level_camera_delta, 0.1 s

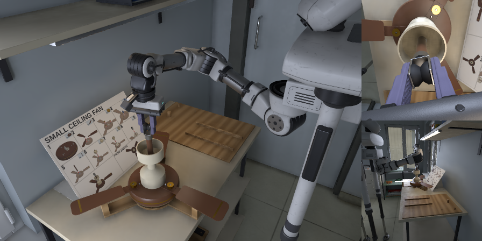R -120 520 742, 0 100 0, -95 0 30, 27. Base. Camera 1624, -1 55 84, 100 2 0

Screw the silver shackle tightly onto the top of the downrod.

R500500500500532500498
